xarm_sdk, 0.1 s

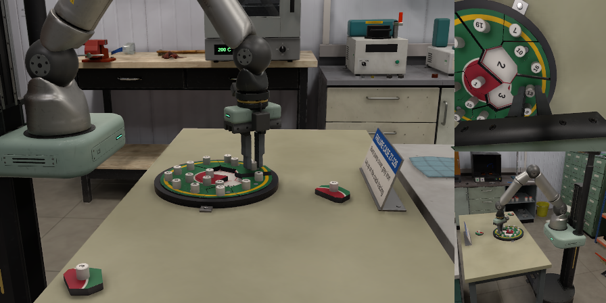R 513 -90 43, 0 0 -100, 84 55 0, 16. Base. Camera 599 -1070 354, -14 95 -28, 99 14 -2
arm.set_servo_cartesian([512.8, -89.8, 42.9, 179.7, 0.0, 123.3])
arm.set_gripper_position(125)
base.move(0.0, 0.0, 0.0)

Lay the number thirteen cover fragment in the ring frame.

arm.set_servo_cartesian([513.7, -88.6, 37.3, 179.7, 0.0, 123.3])
arm.set_gripper_position(1)
base.move(0.0, -0.1, 0.0)
